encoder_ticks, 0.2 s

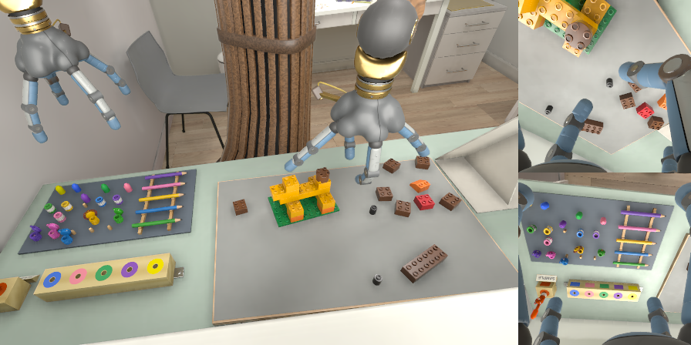R joints 35 43 -88 100 43 -98 -30, 585 -39 269, 0 0 -100, 0 100 0, 195, tips 0 -110 179, 109 0 179, 0 109 179, -109 0 179. L joints -52 -43 60 109 36 -85 35, 340 536 154, 0 -1 -100, -78 -62 1, 54, tips 0 37 179, 146 0 158, 0 -37 179, -145 0 158. Torso joints 612. Base. Camera 807 641 595, -55 -45 -71, -56 82 -9
2451,2534,1044,3186,2540,928,1708,195,0,-110,179,109,0,179,0,109,179,-109,0,179,1454,1562,2729,3286,2461,1079,2450,54,0,37,179,146,0,158,0,-37,179,-145,0,158,612,0,0,2048

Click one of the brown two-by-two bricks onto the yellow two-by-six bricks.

2452,2535,1044,3186,2541,928,1707,195,0,-110,179,109,0,179,0,109,179,-109,0,179,1436,1516,2747,3246,2510,1124,2329,54,0,38,179,145,0,159,0,-37,179,-145,0,157,612,0,0,2048
